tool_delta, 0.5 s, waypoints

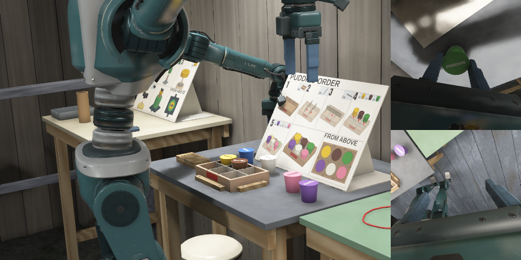R 201 192 1303, 0 100 0, 21 0 -98, 110. L 252 518 2101, 0 100 1, -96 -1 26, 49. Base. Camera 1367, -1 22 97, 100 6 0

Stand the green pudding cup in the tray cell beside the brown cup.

R500500500 L494527435500501500496 B500500500
